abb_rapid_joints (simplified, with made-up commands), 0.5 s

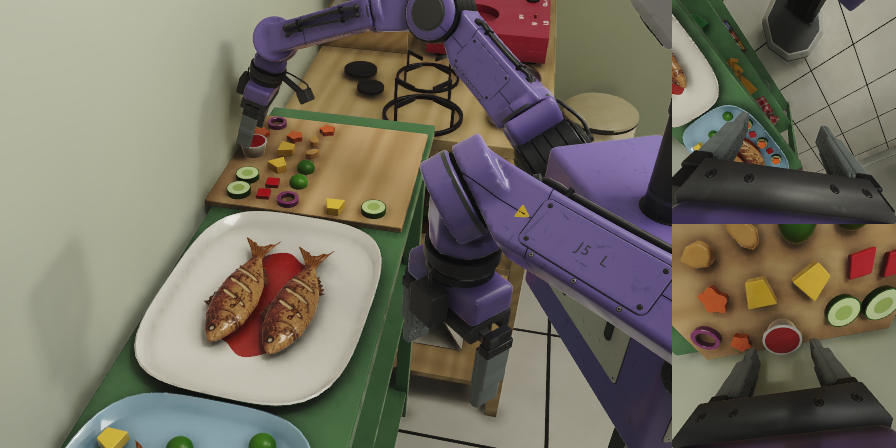R joints 150 46 -26 65 -1 -57 -1, 485 -700 66, 28 -13 -95, 44 90 0, 70. L joints 155 41 62 111 -3 -114 119, 370 140 266, 0 0 -100, -37 93 0, 94. Torso joints 769. Base. Camera 589 638 844, -16 -78 -61, -98 21 0
T_ROB_R: MoveAbsJ [149.6,46.3,-25.9,65.2,-1.2,-56.6,-1.3], v10, fine, tool0;
T_ROB_R: g_MoveTo 70.0;
T_ROB_L: MoveAbsJ [155.0,40.7,61.8,111.3,-3.5,-113.8,118.8], v10, fine, tool0;
T_ROB_L: g_MoveTo 94.0;
Set_torso [769.1];
Set_base [0.0,0.0,0.0];

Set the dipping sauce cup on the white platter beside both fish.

T_ROB_R: MoveAbsJ [146.5,48.2,-24.8,65.8,-2.2,-52.4,-3.2], v80, fine, tool0;
T_ROB_R: g_MoveTo 65.8;
T_ROB_L: MoveAbsJ [155.0,40.8,61.8,111.3,-3.5,-113.8,118.8], v10, fine, tool0;
